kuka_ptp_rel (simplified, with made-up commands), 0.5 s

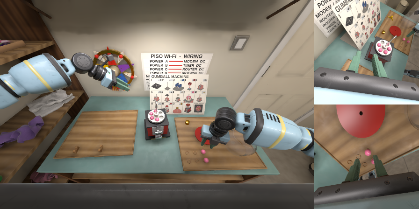R joints 74 58 -83 117 73 -82 79, 369 -263 91, -5 3 -100, -33 -94 -1, 35. L joints 104 45 -92 82 120 -53 -43, 589 165 305, 24 -67 -70, -94 -34 0, 30. Torso joints 499. Base. Head 0 44. Camera 120 0 628, 72 0 -70, 0 -100 0

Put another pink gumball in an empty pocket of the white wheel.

R: PTP_REL {A1 -5.78, A2 -1.92, A3 -2.18, A4 -4.79, A5 -5.72, A6 5.80, A7 -1.28}
